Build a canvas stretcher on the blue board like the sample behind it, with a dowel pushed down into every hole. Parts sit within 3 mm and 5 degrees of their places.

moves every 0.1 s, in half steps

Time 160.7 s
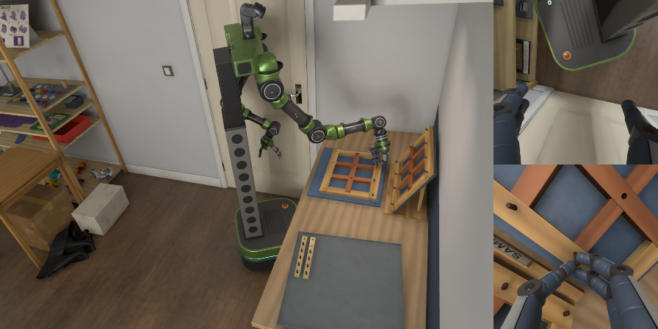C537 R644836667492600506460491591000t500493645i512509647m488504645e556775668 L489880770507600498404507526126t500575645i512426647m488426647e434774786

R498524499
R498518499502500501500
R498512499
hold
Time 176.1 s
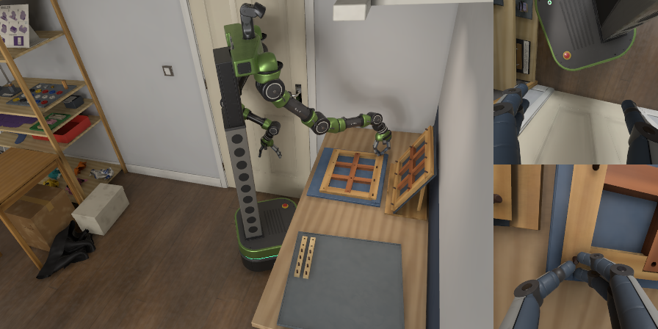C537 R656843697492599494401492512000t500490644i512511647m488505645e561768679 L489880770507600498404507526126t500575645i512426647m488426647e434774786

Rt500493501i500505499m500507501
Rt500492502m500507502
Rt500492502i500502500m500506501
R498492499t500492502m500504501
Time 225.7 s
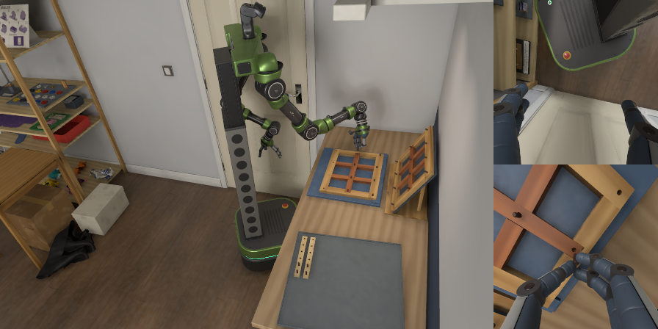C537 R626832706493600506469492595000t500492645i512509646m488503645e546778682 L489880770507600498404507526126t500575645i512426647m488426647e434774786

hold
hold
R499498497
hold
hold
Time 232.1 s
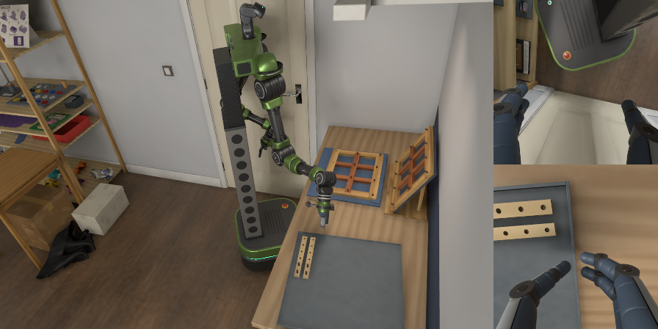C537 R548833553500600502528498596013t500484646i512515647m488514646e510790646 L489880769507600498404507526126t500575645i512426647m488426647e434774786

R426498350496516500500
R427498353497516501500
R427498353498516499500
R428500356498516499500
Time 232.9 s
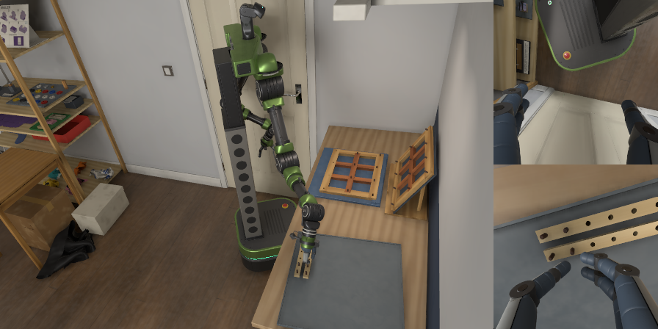C537 R525837508500600501544499590013t500484646i512515647m488514646e513776609 L489880769507600498404507526126t500575645i512426647m488426647e434774786

hold
hold
hold
R501498503498502499500
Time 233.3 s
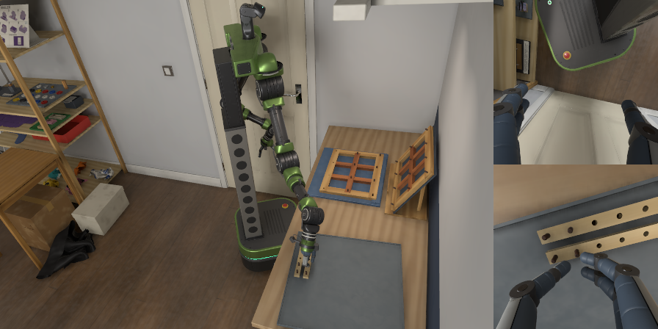C537 R525839507500600500544500590013t500484646i512515647m488514646e513774607 L489880769507600498404507526126t500575645i512426647m488426647e434774786

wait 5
R501498503
hold
hold
R499508506
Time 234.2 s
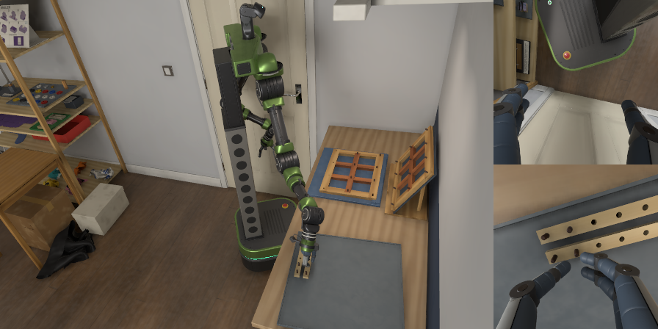C537 R525839507500600500545500590013t500484646i512515647m488514646e513774608 L489880769507600498404507526126t500575645i512426647m488426647e434774786

R498520508
R498528508
R498526504
R499516502
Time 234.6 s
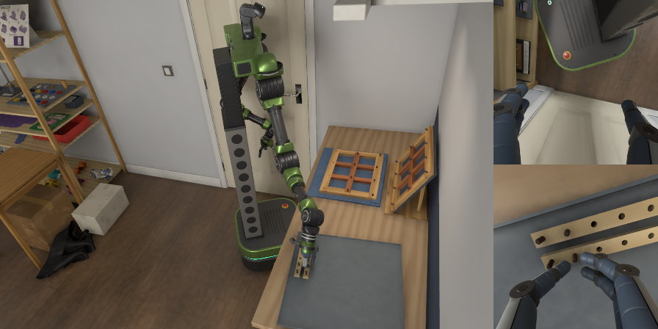C537 R525843508500600500545500590013t500484646i512515647m488514646e513775608 L489880769507600498404507526126t500575645i512426647m488426647e434774786

hold
hold
hold
Rt500505500i500496500m500496500
Ri500495500
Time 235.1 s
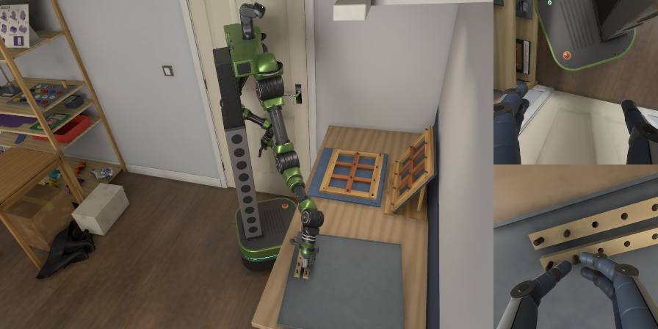C537 R525844508500600500545500590009t500487646i512513647m488512646e513775608 L489880769507600498404507526126t500575645i512426647m488426647e434774786

Rt500506500i500495500m500496500
Rt500506500i500495500m500495500
Rt500506500i500495500
Rt500500499i500499499m500495500
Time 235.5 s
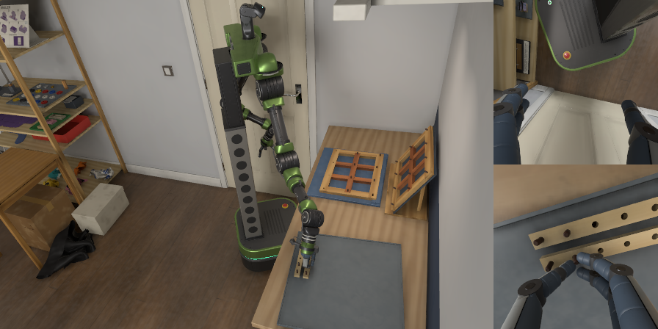C537 R525844508500600500545500590000t500492646i512510648m488507647e513775608 L489880769507600498404507526126t500575645i512426647m488426647e434774786

Rt500503498i500497498m500499499
Rt500506497i500494497m500498498
R499496502t500509496i500492497m500497498
R499486502t500508497
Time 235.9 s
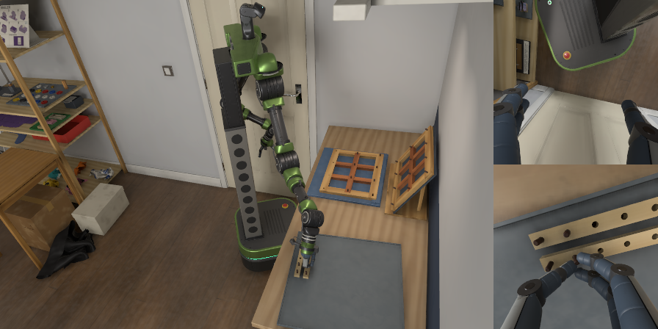C537 R525844508500600500545500590000t500494645i512510647m488505645e513775608 L489880769507600498404507526126t500575645i512426647m488426647e434774786

R499472502
R501456503t500506498i500491497
R503446508500498500500
R511436537502490501500
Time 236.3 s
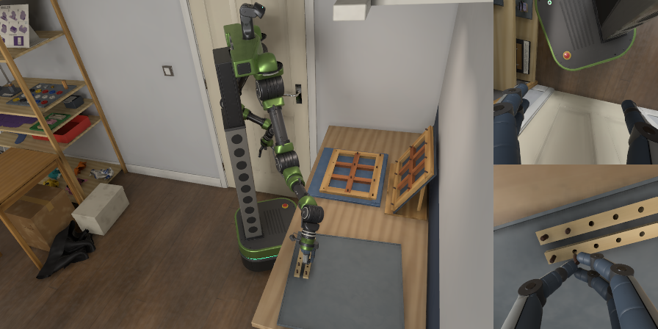C537 R525837509500600500544500590000t500494645i512510647m488504645e513775609 L489880769507600498404507526126t500575645i512426647m488426647e434774786

R523436571502480501500
R536452609500470500500
R545474636500464500500
R548492651500460500500
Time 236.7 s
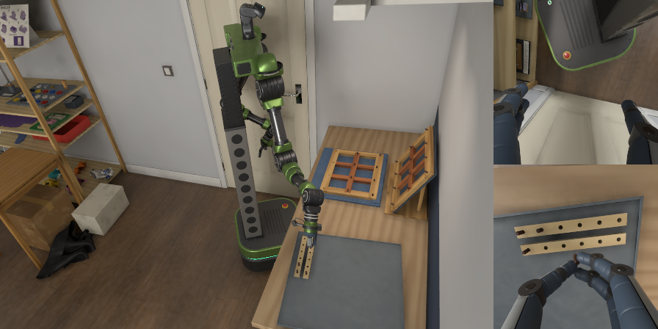C537 R531830527500600499528501596000t500494645i512510647m488504645e512784624 L489880769507600498404507526126t500575645i512426647m488426647e434774786

R549498655502458501500
R550500656502458501500
R550500656502458501500
R550500656501458498500
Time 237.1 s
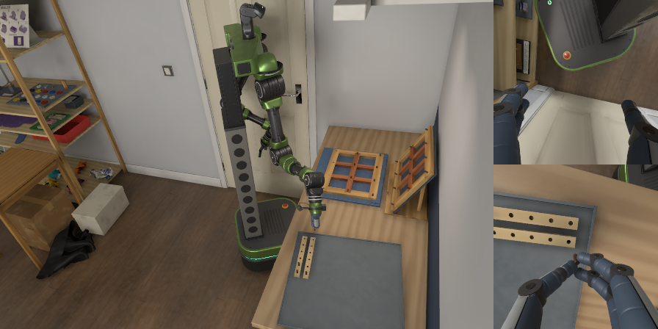C537 R540829554499600499503501600000t500494645i512510647m488504645e507791647 L489880769507600498404507526126t500575645i512426647m488426647e434774786

R550500656501458498500
R549500655503458499500
R550502656503458499500
R549502655503458499500
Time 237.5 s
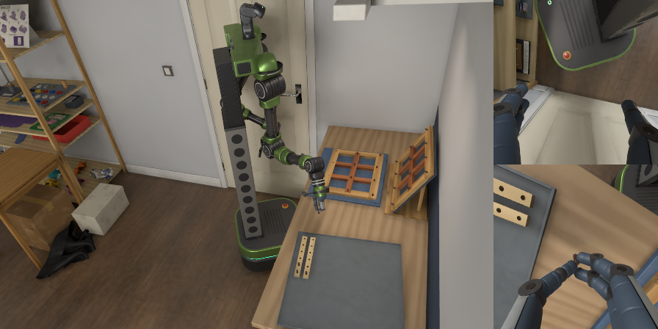C537 R549829581499600499478501598000t500494645i512510647m488504645e498792666 L489880770507600498404507526126t500575645i512426647m488426647e434774786

R549502653504458500500
R549502653508458502500
R552502653513458504500
R552502653514458507500
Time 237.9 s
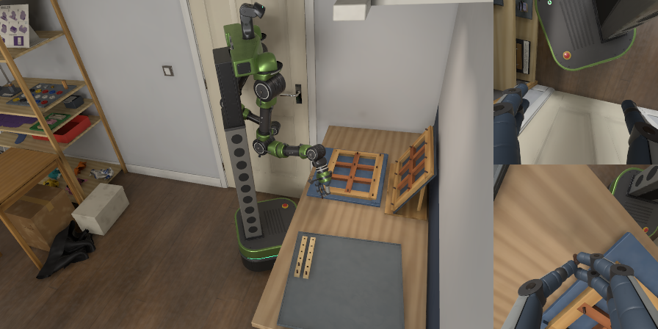C537 R558829608497600503454496589000t500494645i512510647m488504645e486790675 L489880770507600498404507526126t500575645i512426647m488426647e434774786

R552502653515458510500
R552502653512458508500t500505498i500490496
R551502654508458506500
R551502654502458501500
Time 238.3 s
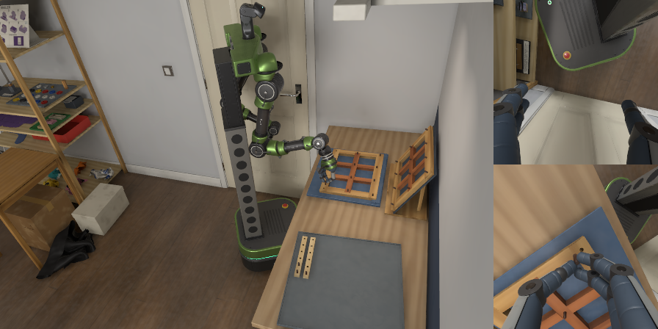C537 R566830634491599506434489574000t500494645i512510647m488504645e479789669 L489880770507600498404507526126t500575645i512426647m488426647e434774786

R551502654498458499500
R551502654495458493500
R551502654492458489500
R550502656495458491500
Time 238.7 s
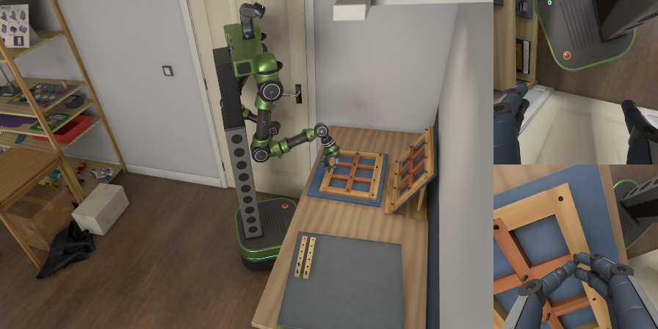C537 R575830661494600500417495556000t500494645i512510647m488504645e479790659 L489880770507600498404507526126t500575645i512426647m488426647e434774786

R551502654498458495500
R553502655502458501500
R553502655504458502500
R552502657503458504500
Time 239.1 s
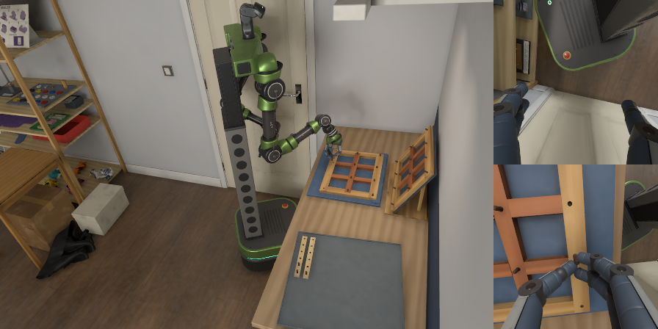C537 R584830688494600498406495533000t500494645i512510647m488504645e493792657 L489880770507600498404507526126t500575645i512426647m488426647e434774786

R553502655503458504500
R552502653503460504500
R548502642503462504500
R537508614502470501500
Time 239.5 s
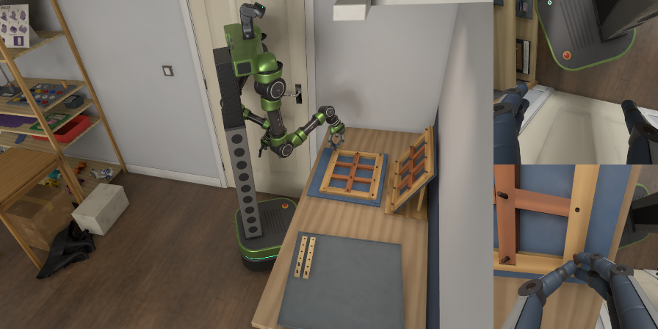C537 R592830713492600496401492510000t500494645i512510647m488504645e509792666 L489880770507600498404507526126t500575645i512426647m488426647e434774786

R527512580502478501500
R515512543
R506506519503494499500
hold
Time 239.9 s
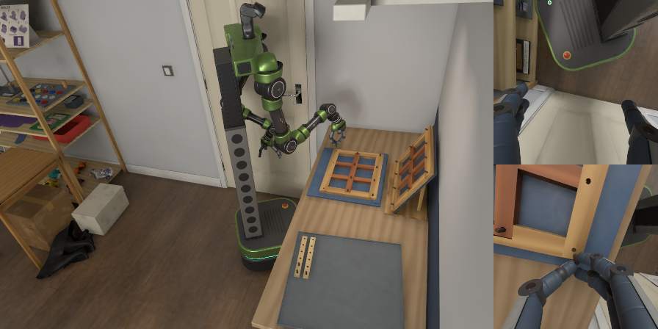C537 R595832721492600496400492502000t500494645i512510647m488504645e515791671 L489880770507600498404507526126t500575645i512426647m488426647e434774786

R498500499
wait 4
R499500497
hold
hold
hold
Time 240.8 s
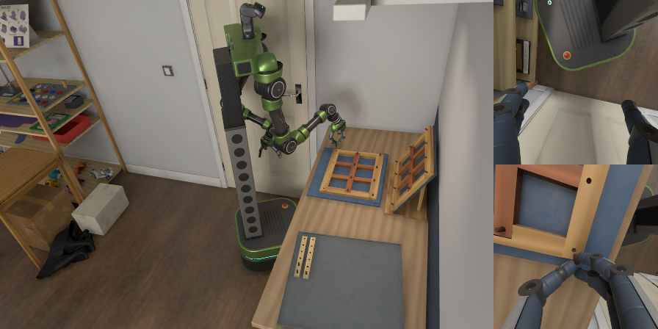C537 R595832721493600497400493502000t500494645i512510647m488504645e514791671 L489880770507600498404507526126t500575645i512426647m488426647e434774786

R501514498498500504500t500504498i500489495
R502526496496500507500
R502532496496500507500
R501526498497500505500
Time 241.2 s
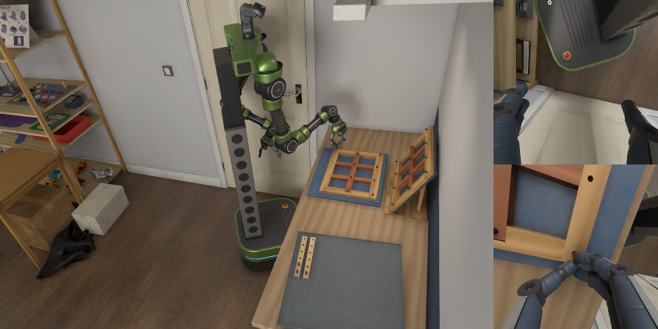C537 R595836721489599495401489502000t500493645i512509647m488504645e516790672 L489880770507600498404507526126t500575645i512426647m488426647e434774786

R501522498
R499518497
R498512499
R498506499
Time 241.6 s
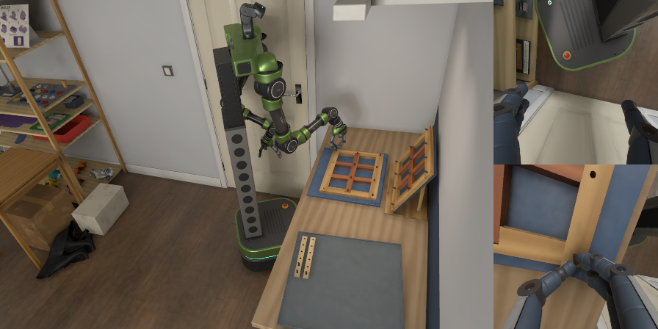C537 R595839721488599494401488502000t500493645i512509647m488504645e516790672 L489880770507600498404507526126t500575645i512426647m488426647e434774786

hold
hold
R498506499
R498512499
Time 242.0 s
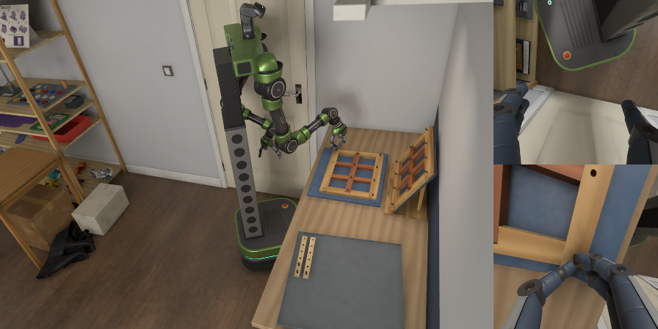C537 R595840721488599494401488502000t500493645i512509647m488504645e516790672 L489880770507600498404507526126t500575645i512426647m488426647e434774786

R498518499
R501516498
R501512498
hold
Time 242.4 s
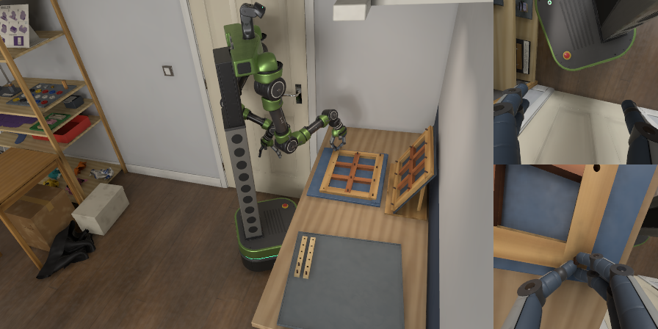C537 R596843721488599494401488502000t500493645i512509647m488504645e516790672 L489880770507600498404507526126t500575645i512426647m488426647e434774786

hold
R498500499t500504499i500493497
Rt500501500i500497499
Rt500499500i500501500m500501500
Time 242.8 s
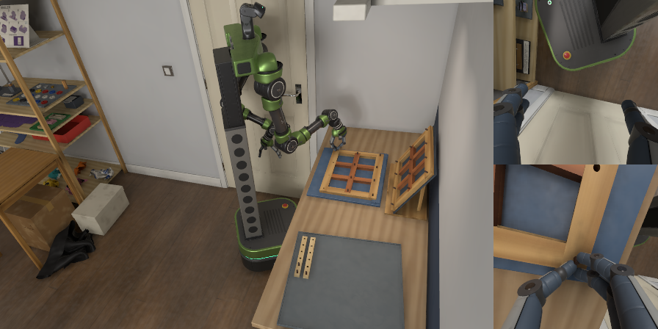C537 R596843721488599495401488502000t500493645i512510647m488504645e516790672 L489880770507600498404507526126t500575645i512426647m488426647e434774786

Rt500498500i500502500m500503500
Rt500496500i500503500m500504500
Rt500495500i500503499m500505500
Rt500492500i500504499m500506501
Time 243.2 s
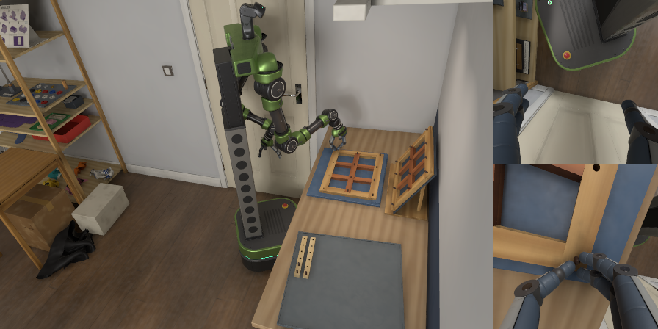C537 R596843721488599494401488502004t500490645i512514647m488508645e516790672 L489880770507600498404507526126t500575645i512426647m488426647e434774786

Rt500491501i500502500m500506502
Rt500492501i500500501
Rt500493501i500499500m500503501
R499500497t500495501
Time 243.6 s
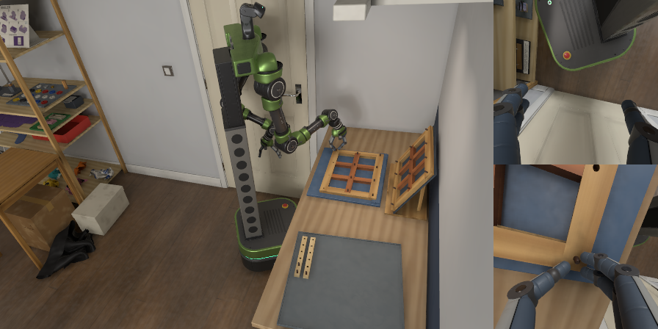C537 R596842721488599495401488502013t500483645i512515647m488513646e516790672 L489880770507600498404507526126t500575645i512426647m488426647e434774786

R499486497
R498470495500502500500t500497502
R494452481500506500500t500500501
R483444458500514500500t500503500
